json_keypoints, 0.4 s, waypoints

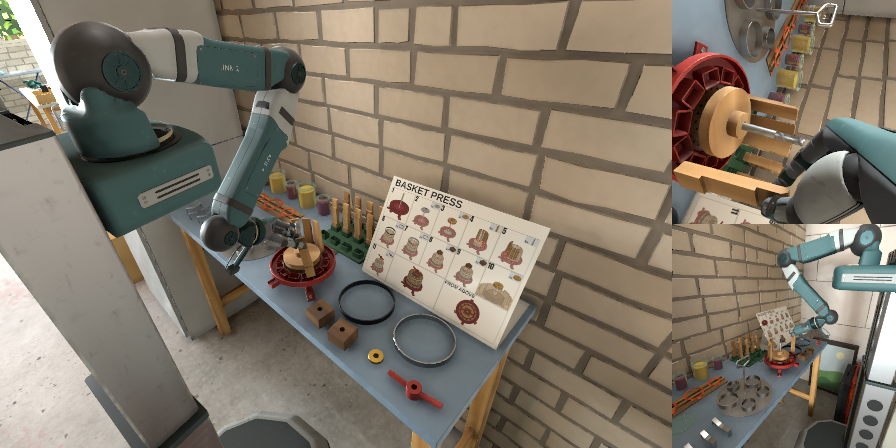R 348 -13 1011, 61 -53 -59, 65 76 0, 0, tips 15 35 124, 16 56 125, 7 44 72. Base. Camera -139 -568 1535, 63 55 -55, 62 -78 -7
{"arm": {"points": [274.2, 50.1, 1081.3, 341.4, -20.7, 1010.7, 354.4, -5.5, 1010.8], "thumb": [15.1, 35.2, 124.4], "index": [16.1, 55.7, 125.2], "middle": [6.6, 44.0, 72.2]}, "base": [0.0, 0.0, 0.000]}

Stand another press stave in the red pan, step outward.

{"arm": {"points": [286.4, 58.8, 1084.3, 348.2, -8.2, 1005.7, 361.1, 7.5, 1005.0], "thumb": [16.2, 44.2, 121.2], "index": [17.1, 47.5, 122.7], "middle": [6.6, 44.1, 68.0]}}
